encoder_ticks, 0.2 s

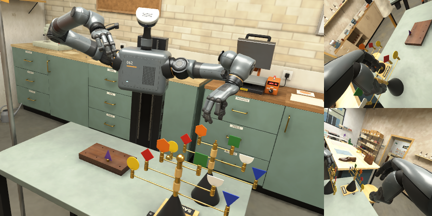R joints 101 77 -67 104 -84 43 -139, 552 -3 469, 26 45 -85, 83 34 44, 46, tips 17 16 123, 26 78 124, 6 78 124, -13 40 67. L joints 41 90 -20 92 109 -74 -30, 583 426 298, 6 5 -100, -72 69 -1, 46, tips 17 -15 123, 26 -78 125, 6 -78 124, -13 -40 66. Torso joints 619. Camera 1490 381 645, -92 -16 -35, -21 97 10
3202,2919,1282,3231,1087,2541,464,46,17,16,123,26,78,124,6,78,124,-13,40,67,2519,3067,1816,3096,3287,1209,1709,46,17,-15,123,26,-78,125,6,-78,124,-13,-40,66,619

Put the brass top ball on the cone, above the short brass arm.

3203,2918,1282,3231,1086,2543,465,47,17,15,123,26,78,124,6,78,124,-13,40,66,2389,3134,1869,3200,3378,1275,1660,46,17,-16,123,27,-78,124,6,-78,125,-13,-40,66,618
